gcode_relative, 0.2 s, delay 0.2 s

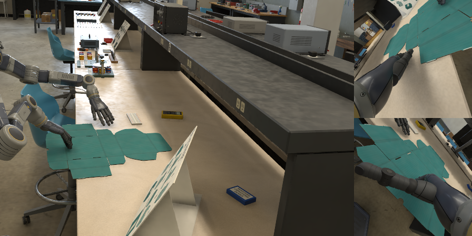R 346 -109 898, 0 0 -100, 96 26 0, 88, tips 123 3 33, 21 106 124, 4 106 125, -13 107 122, -29 103 103. L 580 222 867, 4 -12 -99, -31 94 -12, 28, tips 55 -104 74, 26 -140 101, 4 -154 102, -18 -144 98, -39 -120 89. Base. Camera 279 -1758 1623, 33 88 -33, 94 -33 7

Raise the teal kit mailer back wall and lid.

T1 G91 G1 X0.3 Y-0.4 Z-3.0 A0.2 B0.0 C0.0 S88.1
T2 G91 G1 X10.0 Y-20.3 Z-6.9 A-2.7 B-0.8 C-2.4 S28.0
